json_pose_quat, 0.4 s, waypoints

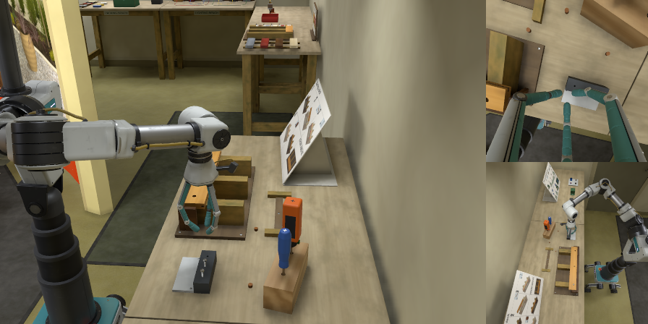R 542 -230 113, -1 0 -100, -29 -96 0, 24, tips 0 -18 199, 16 9 200, -16 9 200. Base. Camera 699 -1232 815, -5 89 -45, 100 4 -2
{"arm": {"position": [0.542, -0.230, 0.113], "rotation": [0.002, -0.989, 0.146, 0.003], "gripper": 0.024, "thumb": [0.000, -0.018, 0.199], "index": [0.016, 0.009, 0.200], "middle": [-0.016, 0.009, 0.200]}, "base": [0.000, 0.000, 0.000]}

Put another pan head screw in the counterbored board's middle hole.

{"arm": {"position": [0.547, -0.291, 0.065], "rotation": [-0.001, -0.988, 0.154, 0.001], "middle": [-0.016, 0.010, 0.200]}}
